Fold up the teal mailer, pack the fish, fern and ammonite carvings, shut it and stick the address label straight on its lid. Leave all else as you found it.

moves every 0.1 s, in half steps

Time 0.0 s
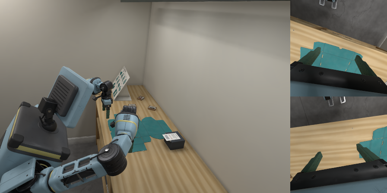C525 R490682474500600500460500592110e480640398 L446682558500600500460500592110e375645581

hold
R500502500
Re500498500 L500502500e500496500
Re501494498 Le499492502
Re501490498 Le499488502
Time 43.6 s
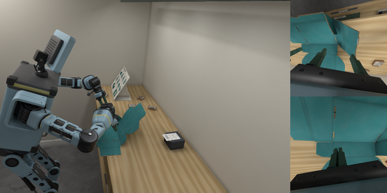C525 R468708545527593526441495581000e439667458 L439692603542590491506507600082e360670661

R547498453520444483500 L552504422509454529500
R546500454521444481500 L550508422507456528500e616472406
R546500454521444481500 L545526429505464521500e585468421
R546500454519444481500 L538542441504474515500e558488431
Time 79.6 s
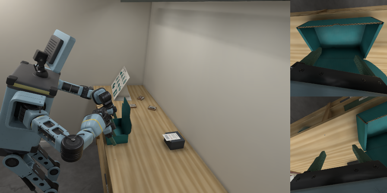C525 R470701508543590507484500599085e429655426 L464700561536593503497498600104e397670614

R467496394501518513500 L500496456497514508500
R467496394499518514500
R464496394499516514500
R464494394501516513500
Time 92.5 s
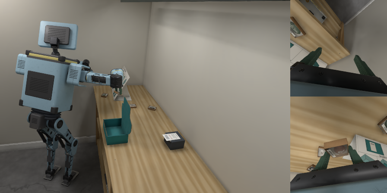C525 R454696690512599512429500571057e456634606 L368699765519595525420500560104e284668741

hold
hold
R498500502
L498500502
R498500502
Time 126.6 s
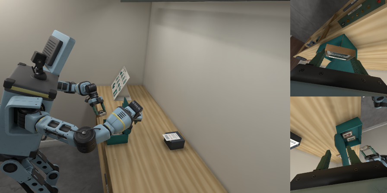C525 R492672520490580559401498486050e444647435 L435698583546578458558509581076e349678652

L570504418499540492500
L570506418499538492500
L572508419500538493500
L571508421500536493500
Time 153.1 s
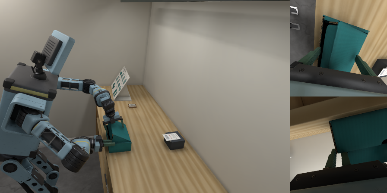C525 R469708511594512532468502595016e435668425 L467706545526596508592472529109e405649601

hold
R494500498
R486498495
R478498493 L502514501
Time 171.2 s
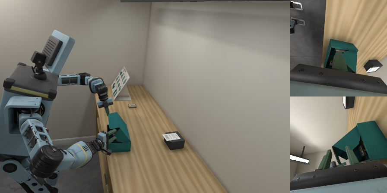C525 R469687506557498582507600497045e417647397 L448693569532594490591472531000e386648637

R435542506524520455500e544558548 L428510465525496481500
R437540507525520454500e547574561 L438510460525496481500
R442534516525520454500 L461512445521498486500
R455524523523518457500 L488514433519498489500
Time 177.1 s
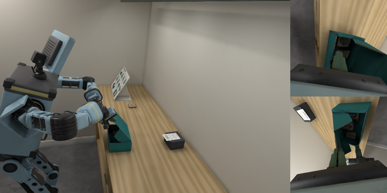C525 R466672522539567563423561482002e429616414 L455704552546588511586453521000e399650616

L547558514
L539560512500500500500e501524488
L533558510
L530552507
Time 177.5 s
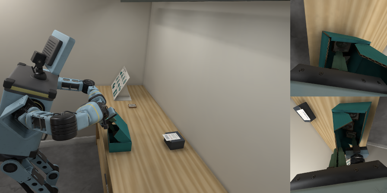C525 R466672522539567563423561482002e429616414 L464716554546588511586453520000e399655613

L521538506
L512524504
L506512499
L502504494
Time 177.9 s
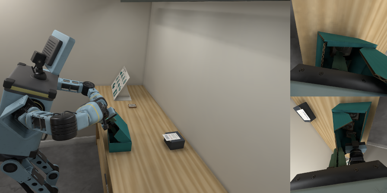C525 R466672522539567563423561482002e429616414 L467722555546588511586453520000e399658612

L503506487
L505506481
L502504484
L500504490
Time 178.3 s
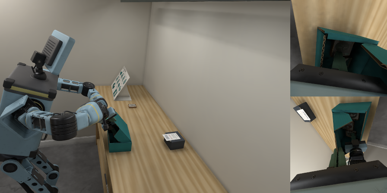C525 R466672522539567563423561482002e429616414 L468722553546588511586452520000e400659609

L496496492
L494488488
L504486462493504500500
L514494433487506497500
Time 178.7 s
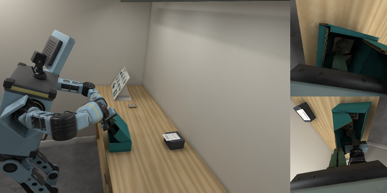C525 R466672522539567563423561482002e429616414 L468720549546588508586453520000e401658607

L518498418485508496500e514506453
L517498415485508496500e513504450
L519498416485508496500
L520500422485508496500
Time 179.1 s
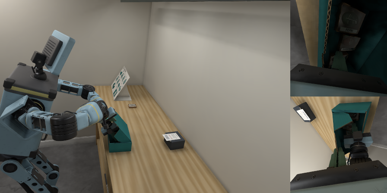C525 R466672522539567563423561482002e429616414 L471720531549587496586453520000e404660597

L516508452
L511516483
L506512502
L502504507
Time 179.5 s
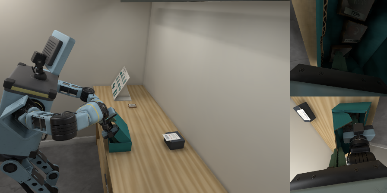C525 R466672522539567563423561482002e429616414 L474721524549587492586453520000e404662591

L499504514
L495504519
L497504518
L497502510
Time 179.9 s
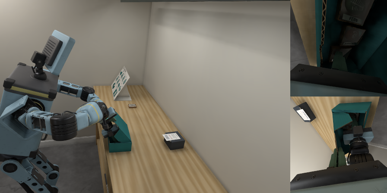C525 R466672522539567563423561482002e429616414 L473721527550586492586453520000e403662594

L494492505
L490482503
L493482500
hold
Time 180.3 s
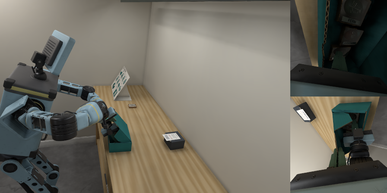C525 R466672522539567563423561482002e429616414 L472719528550586492586453520000e403661596

hold
hold
L479468504503500500500
L459434511506498502500e504458528
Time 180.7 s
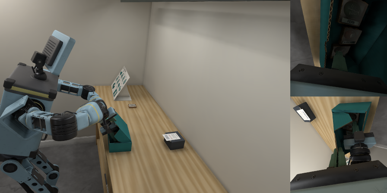C525 R466672522539567563423561482002e429616414 L469714528550587493586452520000e403660597

L445422519509494502500e503448530
L440428522510494503500e501452526
L436434521512494504500e501456521
R500502500498500499500 L434438520512492507500
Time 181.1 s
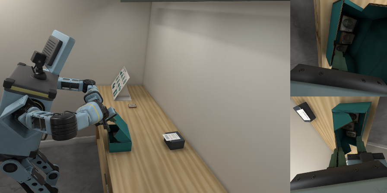C525 R466672522539567563423561482002e429616414 L458701532548588500586453520000e404650603

R494508498501500486500 L435446519511492509500
R490514497505500471500e503550480 L441452515510494507500
R485518496508500460500e503578477 L449462511508496509530e499486504
R486520495508500456500e501588478 L468468509503498512500e499478502
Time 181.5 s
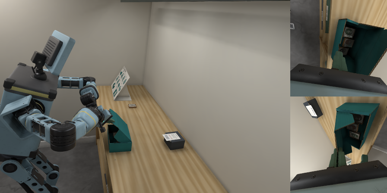C525 R464674521552554566438577485002e429626410 L444689535542590509588457520000e404644605

R488518496510500454500e496588482 L485472506499498517500
R488522496509500452500e494590488 L492474507497500518500
R490522497509500452500e492588491 L492474507495500519500
R491522498509500452500e488588496 L491474508497500518500
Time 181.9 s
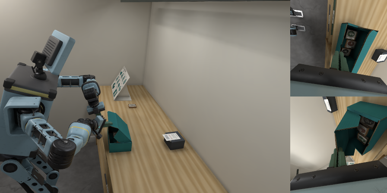C525 R461678521565531569465593492002e427645407 L442684536532595507592468521003e404640606

R491524498510500450500e486586499 L491474508497500518500
R491524498509500449500e483582502 L491472508497500518500
R494526498509500449500 L491472508495500519500
R496524499510500447500 L513476510494500521540
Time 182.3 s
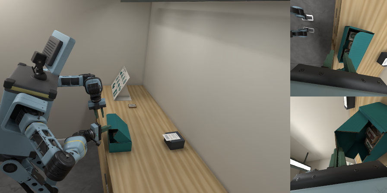C525 R460683520571495570506600501002e424662407 L441678538517599503596483522037e404638606

R497526500510500447500 L551486516495500524540
R499526502510500447500 L575494517495500526540
R500522500509500452500 L576500516493500525500
R500518500507500458500 L569506515496500522500
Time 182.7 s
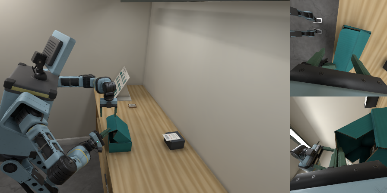C525 R460688520564464568541591510002e424673412 L455677542498600499597502522084e405638599

R500510500504500475500 L562526515497500518500
R499504502499500492524 L554544511496500515497
R499500502498500499500 L538558506497500510500
R498500499 L520560503499500504500
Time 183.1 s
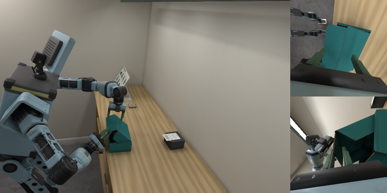C525 R460689521561459568548587510027e424676414 L465686544487599496597513522084e407640587

R490508487e498492493 L509542502
R477516475 L502518501
R469516459
R469514446
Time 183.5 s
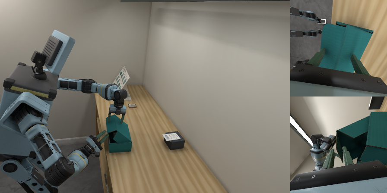C525 R455692514561459568547587510026e422675411 L465690544487599496597513522081e407643586

R481496440
R494480442
R502480461
R504490485
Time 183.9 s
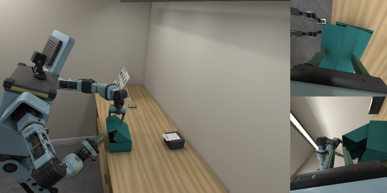C525 R453689504561459568547587510026e416668402 L465690544488599497597513522081e407643586

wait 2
R500500500
hold
L500500500500500500493
L500506500501500498500
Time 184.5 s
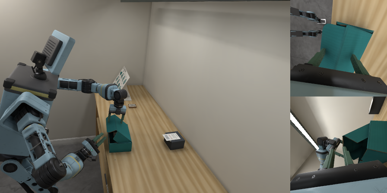C525 R453689504561459568548587510026e416668402 L465690544487599497597513522074e407643586

L497514500501502496488
L500516500503502490500
L503512502505500481495
L504508501504500478500e495500539
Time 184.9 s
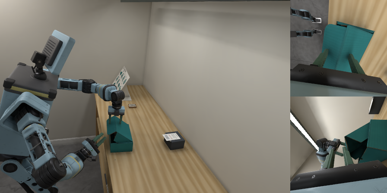C525 R453689504561459568548587510026e416668402 L465692544497600499598503522064e407644591

L506508502505500476494
L506508502507500475500
L506510502507498470493
L506516502508498463500
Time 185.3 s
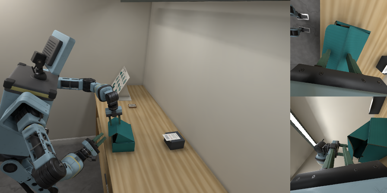C525 R453689504561459568548587510026e416668402 L466694545514599504596485522051e406645598

L503518500510500457495
L496526499510500457500
L491530498509500459500
L490532497507500465500
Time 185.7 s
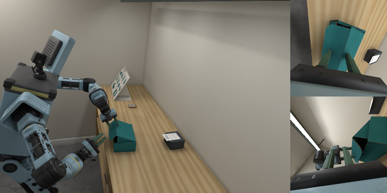C525 R453689504561459568548587510026e416668402 L466699544544589510587455520046e404648605

L490530497507500470500
L493528500505500476500
L493524500503500482505e498508503
L491518498500500507500
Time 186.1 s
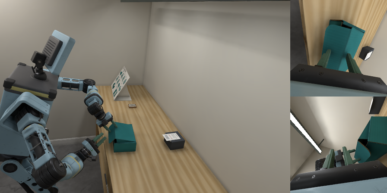C525 R453689504561459568548587510026e416668402 L463705544559579513577439518051e403651607

L488508496493500535509
L485504496488500549500
L481506495488502549509
L481512495490502543500
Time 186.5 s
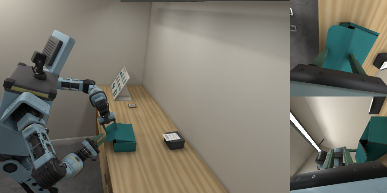C525 R453689504561459568548587510026e416668402 L460706543530595506593469521068e403651605

L484516495492500537508
L484518495493500532500
L485518496494500528504
L490516497494500521500
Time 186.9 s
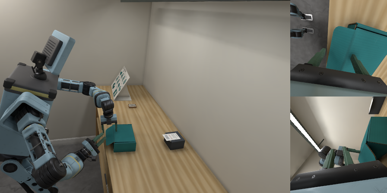C525 R453689504561459568548587510026e416668402 L457709542509600501597491522081e404653601

L496516499497500513500
L497520500498500509500
hold
L496502499
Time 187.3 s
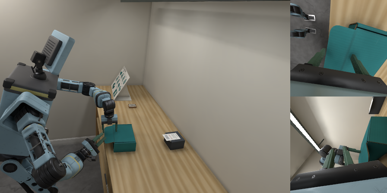C525 R453689504561459568548587510026e416668402 L457709542506600501597494522081e404654600

L493480500
L491460498
L493448500e503466502
L494464501
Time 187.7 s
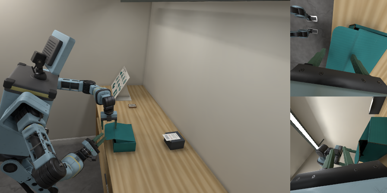C525 R453689504561459568548587510026e416668402 L456701542504600500597496522080e404650601

L500484500
L500500500
hold
hold
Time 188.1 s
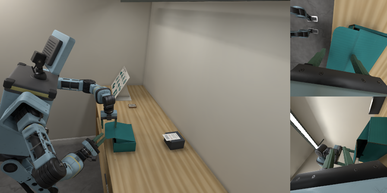C525 R453689504561459568548587510026e416668402 L456701542504600500597496522080e404649601

R509498494487496477540 L500500500508502473520
R517498488471494455540 L502500501515502444500
R521498486464494445540 L506494502515502431500
R520498487464494445537 L513490503512500431500
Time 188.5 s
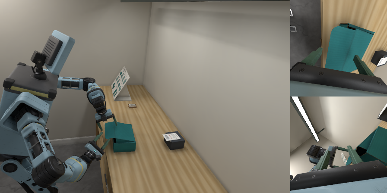C525 R456689502547457577569573499056e415665400 L456700542536593508591463519100e403647607

R521500486466494446500 L518488503511500436500
R523502487466494446500e505472494 L519486505511500443500
R523504490466494446500 L519468505508500466500
R522504494466494446500 L518452503504500488500
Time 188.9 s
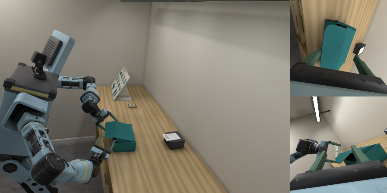C525 R461689499527463589592537488079e416659399 L460696543568572514570430515100e403646609

R524504498466494446500 L516444502e502464501
R525506504466496446500 L515450504500500500500e501466498
R526506509466496446500 L516450505
R526508515466494446500 L519452505
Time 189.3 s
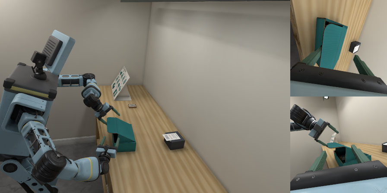C525 R467690500510482598599489488079e418656399 L464683544569571514569429515100e403639609

R530510520464494448500 L522454507
R531510521464494448500 L526454505
R533508523466494446500e528470519 L528456506
R533510523466494446500e533458526 L526460505
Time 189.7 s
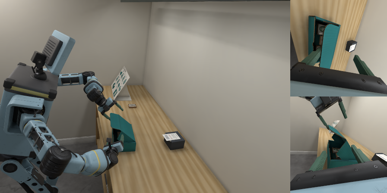C525 R473692505503506600586449500079e423651403 L469674545569571514569429515100e403635609

R532510524466494446500e532454527 L518474503
R533508520468496450500e529450527
R520508510479498469500e518466516
hold
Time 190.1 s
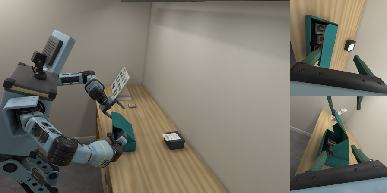C525 R479694508505524597567428514079e428642408 L471672545569571514569429515100e403633608

hold
R500498500
hold
hold
hold
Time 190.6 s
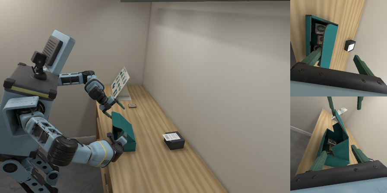C525 R479694508505524597568428514079e428642408 L471671545569571514569429515100e403633608

R505502524499500504500
R510506546498500509500e531490539
R510508550e533492543
R506508538499500502492
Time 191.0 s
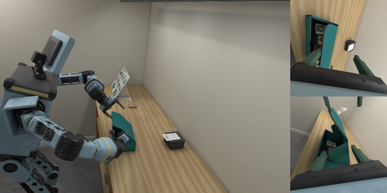C525 R480694516503524597570431515079e433641414 L471671545569571514569429515100e403633608

R501508521
R500504513500502500491 L497496498
L481484495498500509500
R500502503500500500500 L471472495496500522500
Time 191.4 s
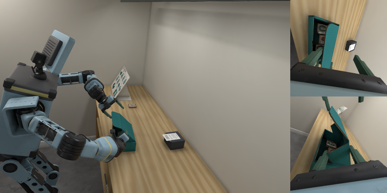C525 R481696519504524597570431514065e435642416 L468669545566574514572433516100e402632608

L493474500493500535500
L522490504491500548496
L542522507490502550500
R500500500 L547550508489502544494
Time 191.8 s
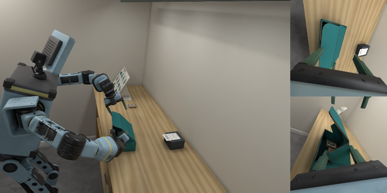C525 R481696519504524597570431515065e435642416 L472668545542590509588457518096e404631602

L529562505491500538500
L504554501494500531492
L491550498495500524500
L493546500495498519490
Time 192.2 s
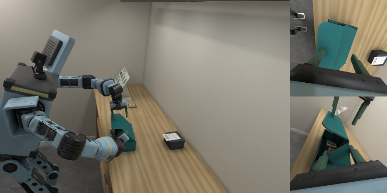C525 R481696519504525597570430515065e435642416 L474682546517599503597483520075e406637594

L496544499497500518500
L500540500498500516495
L504536501497500518500
L509530502498500516491
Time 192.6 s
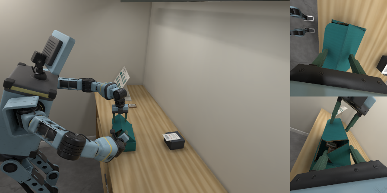C525 R480696519504525597570430515065e435642416 L474689546505600501598495520067e407641587

L510522503500500500500
L510514503505500481492
L511512506506500469500
L509512504506498469494
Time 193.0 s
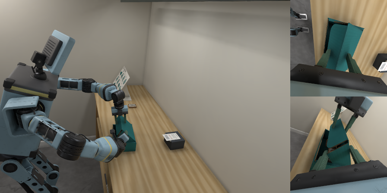C525 R481696519504525597570430514065e435642416 L476692546514599503597486520050e407643590

L508508503505498476500
L506506502505500484497
L506506502503500490500
hold
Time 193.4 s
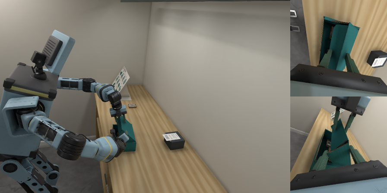C525 R481696519504525597570430515065e435642416 L477692546527596506594473520043e406644595

hold
R500500500500500500515
hold
hold
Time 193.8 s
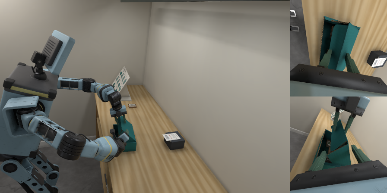C525 R480696519504524597570430515080e435642416 L477693547527596506594473520043e406644595

hold
R501500498
R499496484
R498492466
R498486440
